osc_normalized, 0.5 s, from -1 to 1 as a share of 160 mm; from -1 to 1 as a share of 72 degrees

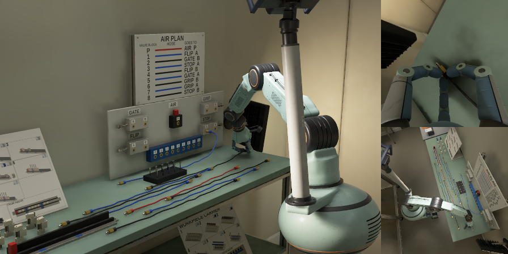R 543 -436 22, 6 -52 -85, -9 84 -53, 11, tips 0 -13 130, 13 6 132, -12 5 132. Base. Camera -790 1548 659, 63 -74 -21, -76 -65 1

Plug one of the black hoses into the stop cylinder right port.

[-0.004, 0.026, 0.094, 0.000, 0.000, 0.000, 1.00, 0.000, 0.016, -0.010, -0.021, -0.011, -0.018, 0.023, -0.015, -0.019, 0.000, 0.000, 0.000]
